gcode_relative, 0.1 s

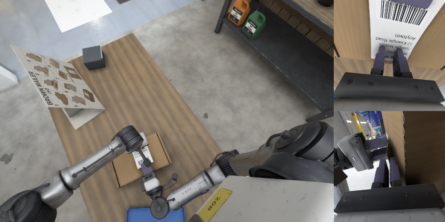R 280 16 897, 93 -32 -17, -16 6 -98, 7. L 371 -15 893, 0 0 -100, 32 95 0, 20. Base. Head -43 69. Camera 201 -38 1617, 27 -25 -93, -68 -73 0

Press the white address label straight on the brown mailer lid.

T1 G91 G1 X-8.2 Y2.6 Z1.1 A0.0 B0.0 C0.0 S7.7
T2 G91 G1 X0.0 Y0.0 Z0.0 A0.0 B0.0 C0.0 S20.0
